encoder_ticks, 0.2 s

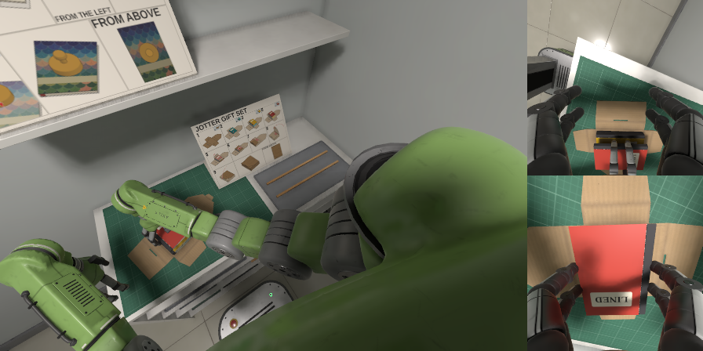R joints -36 33 10 53 140 118 66, 518 120 904, 0 -1 -100, -34 94 0, 99, tips 18 -59 147, 18 56 147, -18 57 147, -18 -59 147. L joints 18 -22 59 74 123 144 -55, 426 314 956, 0 0 -100, 94 35 0, 96, tips 18 56 147, 18 -56 147, -18 -56 147, -18 56 147. Torso joints 815. Base. Camera 93 -37 1651, 47 -31 -82, -55 -84 0
1638,2425,2157,2654,3640,3393,2800,99,18,-59,147,18,56,147,-18,57,147,-18,-59,147,2258,1792,2722,2892,3443,3688,1417,96,18,56,147,18,-56,147,-18,-56,147,-18,56,147,815,0,0,2048

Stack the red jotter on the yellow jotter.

1633,2436,2132,2636,3659,3348,2832,84,18,-42,148,18,29,147,-18,29,147,-18,-29,147,2258,1792,2722,2892,3443,3689,1417,96,18,56,146,18,-56,147,-18,-56,147,-18,56,147,815,0,0,2048
